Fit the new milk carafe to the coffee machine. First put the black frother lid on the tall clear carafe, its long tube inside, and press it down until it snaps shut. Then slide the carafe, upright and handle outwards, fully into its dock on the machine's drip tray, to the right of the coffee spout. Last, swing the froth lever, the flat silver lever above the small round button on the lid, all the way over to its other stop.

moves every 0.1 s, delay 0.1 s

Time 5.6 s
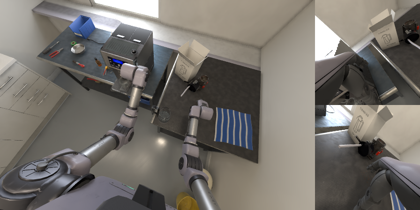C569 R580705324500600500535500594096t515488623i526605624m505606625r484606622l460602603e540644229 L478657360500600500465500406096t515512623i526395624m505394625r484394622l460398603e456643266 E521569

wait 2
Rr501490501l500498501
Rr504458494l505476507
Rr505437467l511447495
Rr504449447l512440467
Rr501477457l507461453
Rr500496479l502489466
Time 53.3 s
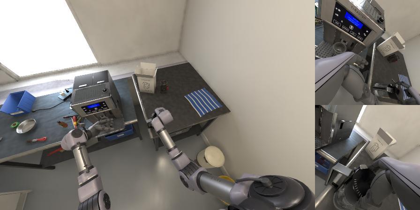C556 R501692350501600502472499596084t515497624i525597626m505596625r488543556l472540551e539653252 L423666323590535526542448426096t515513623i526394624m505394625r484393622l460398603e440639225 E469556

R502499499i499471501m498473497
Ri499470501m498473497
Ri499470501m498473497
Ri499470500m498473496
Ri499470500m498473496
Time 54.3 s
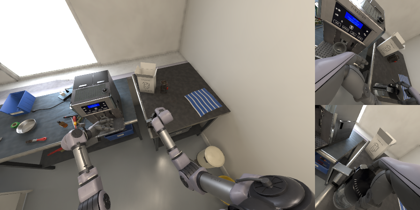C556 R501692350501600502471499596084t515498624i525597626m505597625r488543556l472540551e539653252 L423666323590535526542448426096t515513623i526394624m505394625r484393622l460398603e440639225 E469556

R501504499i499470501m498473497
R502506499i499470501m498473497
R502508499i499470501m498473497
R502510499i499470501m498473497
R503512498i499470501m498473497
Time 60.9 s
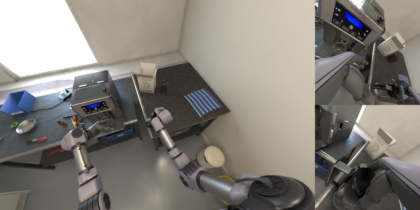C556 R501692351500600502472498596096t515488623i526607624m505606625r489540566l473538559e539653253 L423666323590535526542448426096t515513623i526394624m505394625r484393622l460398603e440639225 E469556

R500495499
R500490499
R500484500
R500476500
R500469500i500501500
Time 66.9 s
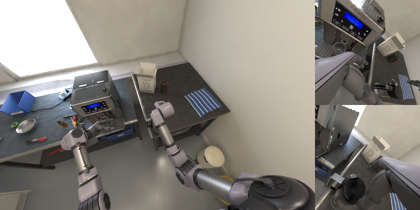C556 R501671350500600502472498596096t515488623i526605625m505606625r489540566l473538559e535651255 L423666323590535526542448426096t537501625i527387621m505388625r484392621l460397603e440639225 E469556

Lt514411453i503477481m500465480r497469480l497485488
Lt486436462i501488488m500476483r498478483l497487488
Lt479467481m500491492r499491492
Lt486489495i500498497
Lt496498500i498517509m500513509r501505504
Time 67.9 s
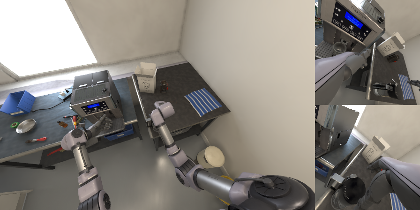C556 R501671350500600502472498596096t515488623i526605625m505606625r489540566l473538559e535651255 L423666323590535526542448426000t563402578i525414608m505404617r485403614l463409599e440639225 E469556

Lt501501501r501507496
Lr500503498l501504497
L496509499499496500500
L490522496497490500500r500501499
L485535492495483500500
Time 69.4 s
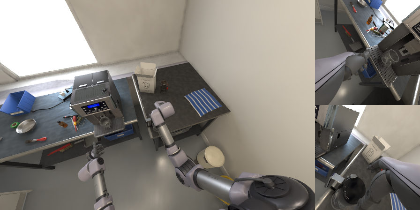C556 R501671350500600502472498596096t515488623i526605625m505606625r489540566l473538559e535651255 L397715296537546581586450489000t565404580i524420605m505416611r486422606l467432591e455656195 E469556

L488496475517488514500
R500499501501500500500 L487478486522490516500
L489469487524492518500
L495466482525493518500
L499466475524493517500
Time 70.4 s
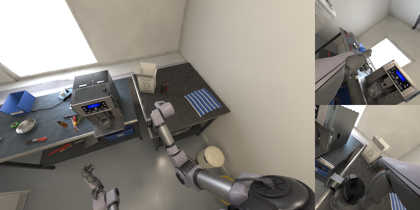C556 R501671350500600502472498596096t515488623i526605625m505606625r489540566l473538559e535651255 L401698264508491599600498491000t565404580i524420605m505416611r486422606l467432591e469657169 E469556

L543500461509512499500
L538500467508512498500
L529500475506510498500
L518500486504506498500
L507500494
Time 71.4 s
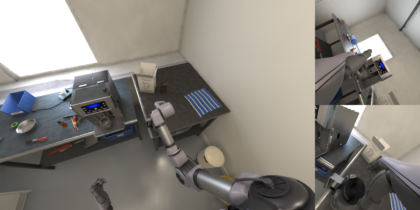C556 R501671350500600502472498596096t515488623i526605625m505606625r489540566l473538559e535651256 L421698246527477593596497472000t565404580i524420605m505416611r486422606l467432591e474655159 E469556

B520494466
B529491453
R499500501 B535489443
B540487434
B542486430
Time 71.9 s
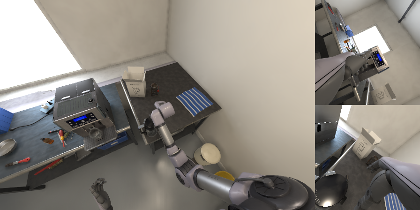C556 R505668354500600502473498596096t515488623i526605625m505606625r489540566l473538559e537648258 L424695251528477593596497471000t565404580i524420605m505416611r486422606l467432591e476652162 E469556

B544485426
B544485425
B544486427
B541487431
B536488440
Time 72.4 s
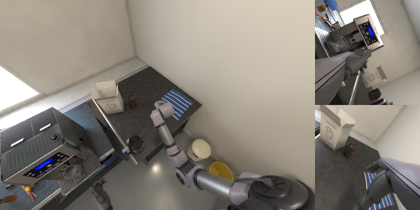C556 R510671357500600502477498597096t515488623i526605625m505606625r489540566l473538559e541651262 L426698257531476592594497467000t565404580i524420605m505416611r486422606l467432591e474655170 E469556

B530490449
B524492459
B517495471
B509498486
hold
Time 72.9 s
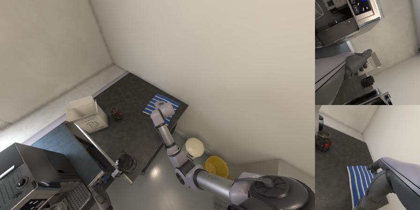C555 R500669350500600502472498596096t515488623i526605625m505606625r489540566l473538559e534650255 L420696246527476593596497472000t565404580i524420605m505416611r486422606l467432591e474654158 E469556

hold
hold
hold
L501500501
L505501505
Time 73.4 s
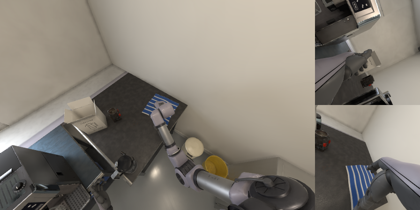C556 R498667345500600502472498596096t515488623i526605625m505606625r489540566l473538559e532647250 L419693241527477593596497472000t565404580i524420605m505416611r486422606l467432591e473651153 E469556

L509501511
L514501518
L517502521
L519502521
L519501520
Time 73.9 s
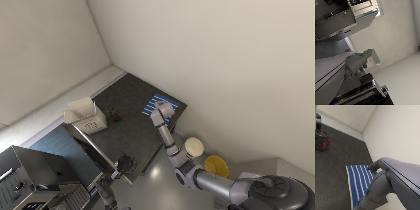C556 R498667345500600502472498596096t515488623i526605625m505606625r489540566l473538559e532647250 L425694248527476593596497472000t565404580i524420605m505416611r486422606l467432591e476651158 E469556

L517500517
L515500514
L512500509
L509500506
hold
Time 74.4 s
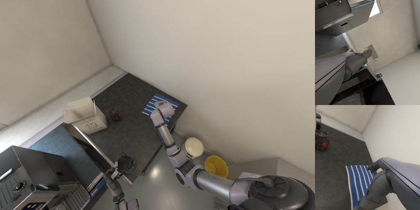C556 R498667345500600502472498596096t515488623i526605625m505606625r489540566l473538559e532647250 L433694256527476593596497472000t565404580i524420605m505416611r486422606l467432591e482651164 E469556

L501500501
hold
hold
Li500505498m500506498r500505498
Li499513493m500514492r501513492
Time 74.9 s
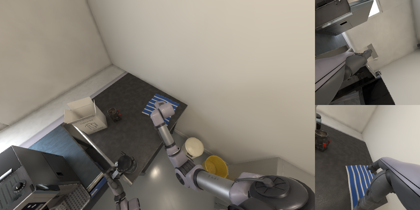C556 R498667345500600502472498596096t515488623i526605625m505606625r489540566l473538559e532647250 L434694257527477594596497472000t565404580i524420605m505416611r486422606l467432591e483651164 E469556

Li499512493m500514492r501513492
Li499511492m500513491r501512491
Li499509491m500511490r501510490
Li499509490m500510489r501509490
Li500507490m500508489r500508489
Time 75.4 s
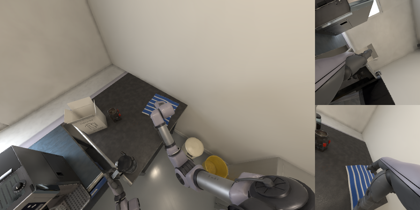C556 R498667345500600502472498596096t515488623i526605625m505606625r489540566l473538559e532647250 L434694257527477593596497472000t565404580i523436594m505435599r487439593l467432591e483651164 E469556

Li500506490m500507489r500506489
Li500506490m500507488r500506489
Li500506489m500507488r500506488
Li500499502m500506487r500506488
Li500499500m500501497r500502497l501505496
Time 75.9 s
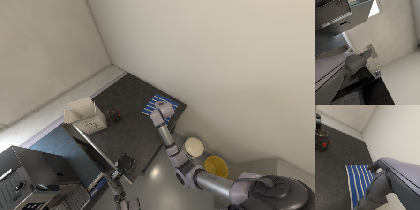C556 R498667345500600502472498596096t515488623i526605625m505606625r489540566l473538559e532647250 L435694257527477593596497472000t565404580i522447578m505448580r488451575l467432591e483651164 E469556

Lt499500500i500500499m500499500r500499500
Lt497499500i500501498m500500499r500500499l501505497
Lt496498499i500501497m500500498r500500499l501504498
Lt495498499i500501497m500500497r500500498l501504497
Lt495498499i500501496m500500497r500500498l501504497
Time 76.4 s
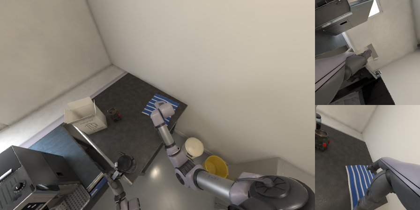C556 R498667345500600502472498596096t515488623i526605625m505606625r489540566l473538559e532647250 L435694257527477593596497472000t561403579i522447578m505450574r488453570l468439586e483651164 E469556

Lt495498499i500501496m500500497l501504497
Li500501496m500500496r500500497
Lt500499500i500501496m500500496r500500497
Lt504501501i500501496m500500496r500500497l500502498
Lt506503501i500501496m500500496r500500497
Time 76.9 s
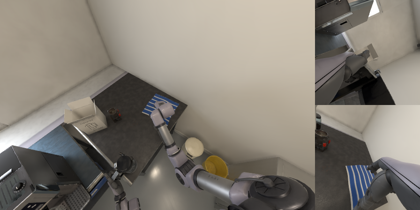C556 R498667345500600502472498596096t515488623i526605625m505606625r489540566l473538559e532647250 L435694257527477593596497472000t557401578i522449574m505450570r488453566l469443583e483651164 E469556

Lt506503501i500501496m500500496r500500497
L500499500m500500496r500500497l500502498
L500491499i500501496m500500496r500500497
L499482498m500500496r500500497
L495472497501497500500m500500496r500500497l500501498
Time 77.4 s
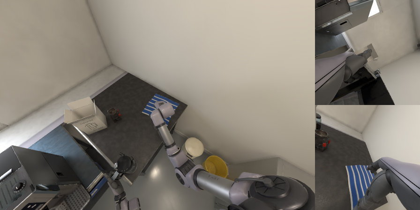C556 R499667345500600502472498596096t515488623i526605625m505606625r489540566l473538559e532647250 L435692256527477594596497472000t565404579i522451572m505452568r488454563l470446580e485651162 E469556

L490468495501493500500i500500496l500501498
L483476489501488500500m500499496r500499497l500501498
L477488484501484499500i500500495l500501498
L476496481500483499500m500499496r500500497l500501498
L475498480501482499500
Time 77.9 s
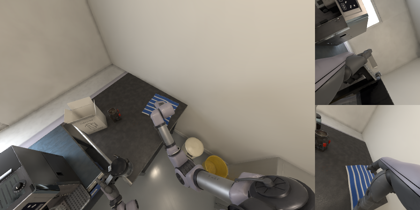C556 R499667345500600502472498596096t515488623i526605625m505606625r489540566l473538559e532647250 L426682251509477597600498491000t565404579i522452571m505453567r488455562l470447577e490648156 E469556

L476500479501481499500i500500495m500499495l500501498
L477500478501482499500r500499497
L478499477501482499500l500501498
L479499476501481499500m500499495
L480499475501481499500r500499497l500501498
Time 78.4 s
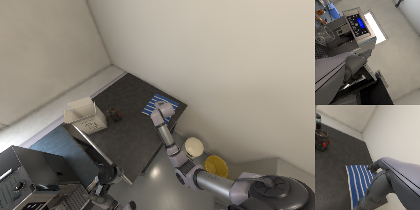C556 R498667345500600502472498596096t515488623i526605625m505606625r489540566l473538559e532647250 L413682239480477595598498520000t565404579i522453571m505453566r488455561l470448574e491647153 E469556

L481499475501482500500
L482499474501481500500l500501498
L483499474501481499500i500500495m500499495
L485500474501481499500l500501498
L486499475501482500500
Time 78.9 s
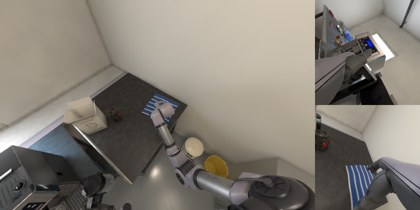C556 R499667345500600502472498596096t515488623i526605625m505606625r489540566l473538559e532647250 L402682223447477582584498554000t565404579i522453571m505454566r488456561l470449571e489647150 E469556

L487499475501481500500r500499497l500501498
L489499475501481500500
L491499476501482500500l500501498
L492499476501482500500
L494499477501481500500l500501498
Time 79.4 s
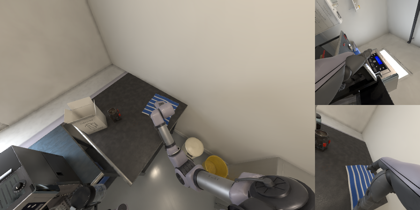C556 R499667345500600502472498596096t515488623i526605625m505606625r489540566l473538559e532647250 L396683210426477563565498576000t565404579i522453570m505454566r488456561l471450569e486647149 E469556

L496499477501481500500
L498499479501482500500l500501498
L499499479501481500500
L501499481501481500500
L503499482501482501500l500500498
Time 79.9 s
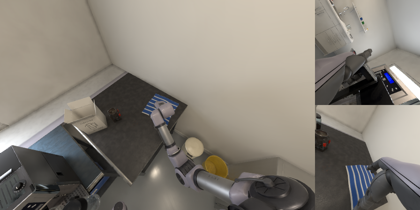C556 R499667345500600502472498596096t515488623i526605625m505606625r489540566l473538559e532647250 L394683197409477534536498593000t565404579i522453570m505454566r488456561l471451567e483649152 E469556

L505499483501482501500
L506498484501482501500
L506498486501483501500l500500498
L504499489501486501500
L503499492501490501500
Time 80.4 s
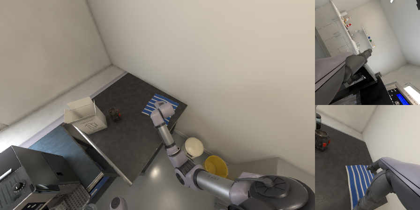C556 R498667345500600502472498596096t515488623i526605625m505606625r489540566l473538559e532647250 L398683186403477501502499600000t565404579i522453570m505454566r488456561l471451564e479651156 E469556

L502498495501493501500l500500498
L501498497
hold
Ll500500499
L499499500502500501500l500500499
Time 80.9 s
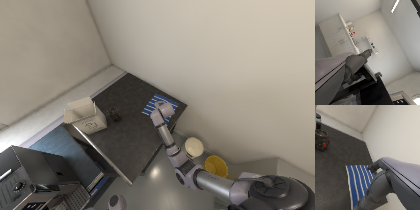C556 R499667345500600502472498596096t515488623i526605625m505606625r489540566l473538559e532647250 L399683184403477493494498600000t565404579i522453570m505454566r488456561l471451562e478651157 E469556

hold
Ll500500499
Ll500500499
hold
L499498500l500500499
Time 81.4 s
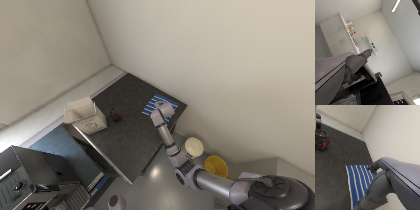C556 R499667345500600502472498596096t515488623i526605625m505606625r489540566l473538559e532647250 L399683184403477493494497600000t565404579i522453570m505454566r488456561l471451561e478651157 E469556

hold
Ll500500499
Ll500500499
hold
Ll500500499
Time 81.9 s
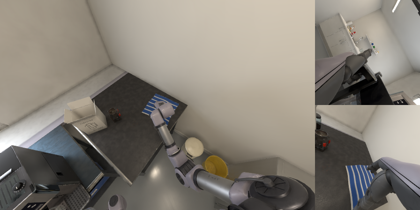C556 R499667345500600502472498596096t515488623i526605625m505606625r489540566l473538559e532647250 L399683184403477493494497600000t565404579i522453570m505454566r488456561l470451560e478651157 E469556

E506500
L499498500l500500499 E523500
E549500
Ll500500499 E579500
E608500
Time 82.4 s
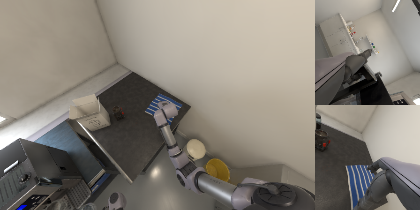C556 R504667344500600502477498597096t515488623i526605625m505606625r489540566l473538559e533647248 L396683188403477498499497600000t565404579i522453570m505454566r488456561l470451559e475651158 E476556

E631500
Ll500500499 E650500
E662500
E665500
E662500
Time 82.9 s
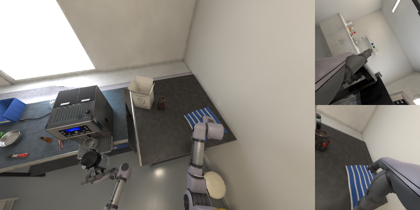C556 R574670320501600502539498592096t515488623i526605625m505606625r489540566l473538559e541650225 L395686258420477556558498581000t565404579i522453570m505454566r488456561l471451559e440654187 E513556

E650500
E632500
E608500
E578500
E546500
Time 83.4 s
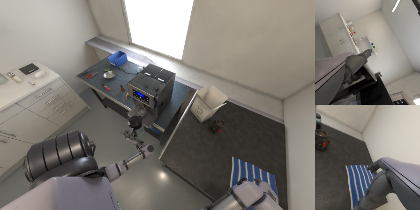C555 R615666241502600500594498535096t515488623i526605625m505606625r489540566l473538559e523646201 L447682329486477596599498514000t565404579i522453570m505454566r488456561l471451559e426650248 E558556

hold
hold
hold
hold
hold
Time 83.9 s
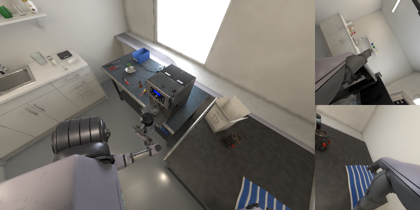C556 R613673216502600500599498515096t515488623i526605625m505606625r489540566l473538559e515652196 L467689337506477597600497493000t565404579i522453570m505454566r488456561l471451559e430657262 E567556

hold
L506502507501499499500
L512505513501498499500
L520506520501498499500l500500499
L523507523501498499500
L525507526
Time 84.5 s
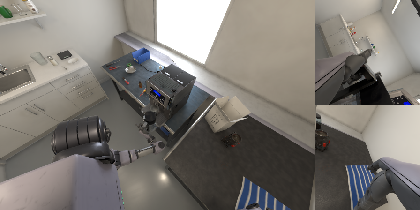C556 R613673216502600500599498515096t515488623i526605625m505606625r489540566l473538559e515652196 L474692345504475597600498496000t565404579i522453570m505454566r488456561l471451559e440659270 E567556

L524506525
L521505522500500500500
L518502518
L513501514500500499500
L509500510
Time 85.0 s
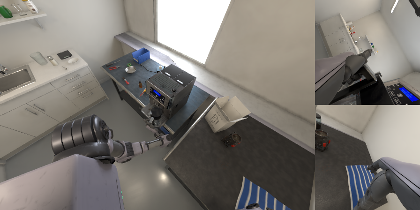C556 R613673216502600500599498515096t515488623i526605625m505606625r489540566l473538559e515652196 L485695355503475597600499496000t565404579i522453570m505454566r488456561l471451559e453659281 E567556

L505499506m500499495r500499497
hold
hold
hold
L500500500
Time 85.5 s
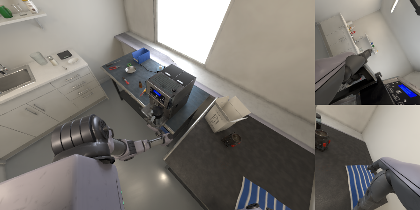C556 R613673216502600500599498515096t515488623i526605625m505606625r489540566l473538559e515652196 L486695357503475597600498496000t565404579i522453570m505454566r488456560l471451559e455659282 E567556

L501501500500500499500
L501502500
L501502500
L500502501
L500501501
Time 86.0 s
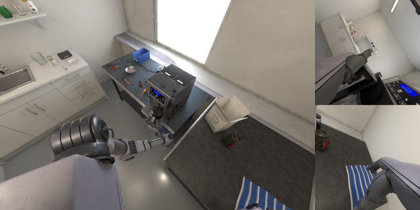C556 R613673216502600500599498515096t515488623i526605625m505606625r489540566l473538559e515652196 L486696356503476597600498496000t565404579i522453570m505454566r488456560l471451559e456659282 E567556

L500501501
L500501501
L500502501
L500499501
L500498500
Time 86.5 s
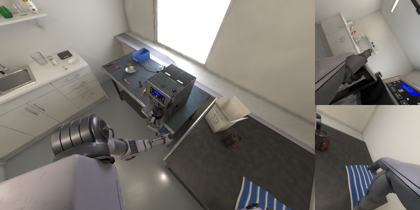C556 R613673216502600500599498515096t515488623i526605625m505606625r489540566l473538559e515652196 L486697356503476597600498496000t565404579i522453570m505454566r488456560l471451559e457658282 E567556

Lr500499496
hold
hold
hold
Ll500500499
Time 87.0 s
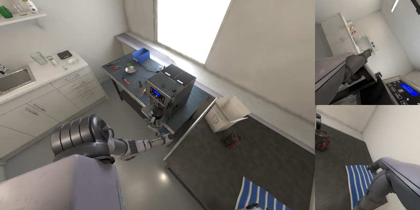C556 R613673216502600500599498515096t515488623i526605625m505606625r489540566l473538559e515652196 L486697356503476597600498496000t565404579i522453570m505454565r488456560l471451559e457658282 E567556

L502498503
L503498504
L504498505
L505498505
L505498505
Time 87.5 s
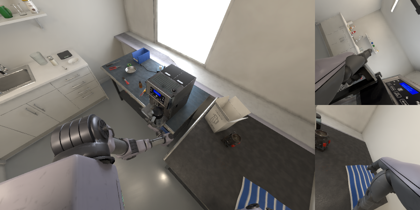C556 R613673216502600500599498515096t515488623i526605625m505606625r489540566l473538559e515652196 L487697358503476597600498496000t565404579i522453570m505454565r488456560l471451559e459658284 E567556

L504498505
L504498505
L505498505
L505499505
L504499505i500500495
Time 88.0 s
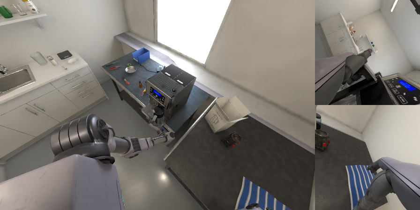C556 R613673216502600500599498515096t515488623i526605625m505606625r489540566l473538559e515652196 L490697360503476597600498496000t565404579i522453570m505454565r488457560l471451559e462657286 E567556

L504498505
L505498505
L505499505
L504499505l500500499
L503498505
